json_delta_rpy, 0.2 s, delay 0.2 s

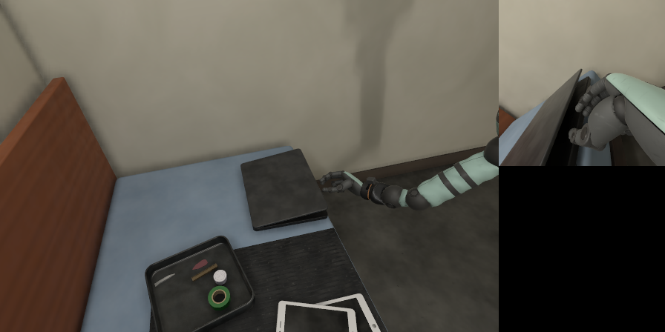R 392 -4 37, 88 40 -26, 42 -91 0, 29, tips 15 24 124, 22 68 125, 5 69 125, -11 40 66, -27 38 59. Base. Camera 246 802 828, 38 -66 -65, -90 -42 -9

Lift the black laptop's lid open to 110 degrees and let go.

{"arm": {"position": {"x": 0.5, "y": 0.4, "z": 0.0}, "grip": 0.07, "thumb": {"thumb_x": 0.5, "thumb_y": 6.4, "thumb_z": -2.3}, "index": {"index_x": -0.5, "index_y": -3.5, "index_z": -1.0}, "middle": {"middle_x": 0.0, "middle_y": -3.2, "middle_z": -1.5}, "ring": {"ring_x": 0.0, "ring_y": -0.4, "ring_z": -1.3}, "little": {"little_x": 0.1, "little_y": 0.1, "little_z": -1.1}}}
